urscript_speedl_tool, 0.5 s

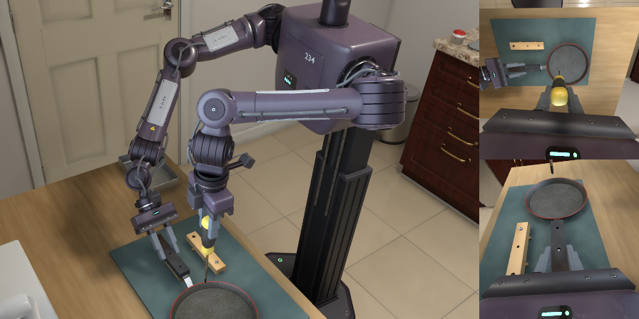R -114 983 900, 44 68 -59, -80 1 -59, 29. L -11 752 765, 0 100 0, 51 0 -86, 29. Base. Camera 1042, 4 60 80, 100 -7 0

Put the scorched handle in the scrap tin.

speedl(in_tool([0.012, -0.016, -0.073, -0.01, 0.00, 0.01]), a=5) # right
rq_move(254) # right
speedl(in_tool([0.000, 0.001, 0.000, 0.00, 0.00, 0.00]), a=5) # left
rq_move(254) # left
set_base([0.000, 0.000, 0.000])
